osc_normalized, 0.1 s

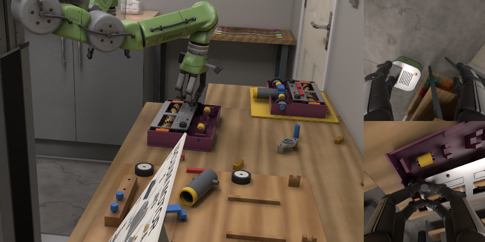R 443 100 63, -14 5 -99, -38 -93 1, 13, tips 18 -14 145, 18 15 145, -18 5 142, -18 -5 142. L 90 529 85, 0 0 -100, 92 39 0, 126, tips 18 74 147, 18 -74 147, -18 -74 147, -18 74 147. Base. Camera 557 -1329 524, -9 93 -35, 99 11 4

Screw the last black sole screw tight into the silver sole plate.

[0.013, 0.017, 0.000, 0.001, 0.002, -0.346, 1.00, 0.000, 0.000, 0.000, 0.000, 0.000, 0.000, 0.000, 0.000, 0.000, 0.000, 0.000, 0.000, 0.000, 0.000, 0.000, 0.000, 0.000, 0.000, -1.00, 0.000, 0.000, 0.000, 0.000, 0.000, 0.000, 0.000, 0.000, 0.000, 0.000, 0.000, 0.000, 0.000, 0.000, 0.000]
